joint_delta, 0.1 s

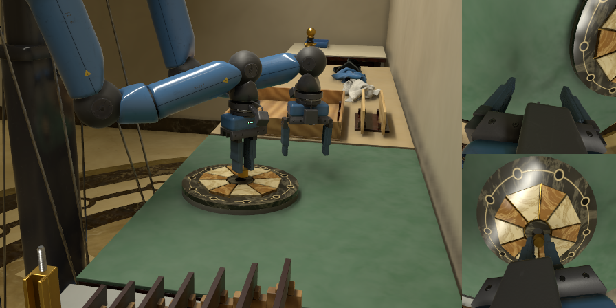R joints -44 10 96 0 -106 -104, 381 72 66, 0 0 -100, 54 84 0, 23. L joints 8 7 99 0 -106 -71, 474 271 57, 0 -1 -100, -89 -46 1, 94. Torso joints 680. Base. Camera 807 -1057 487, -36 88 -31, 93 38 1

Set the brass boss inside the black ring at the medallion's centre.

R493494503501503507489 L501499500499501499500 B500500500
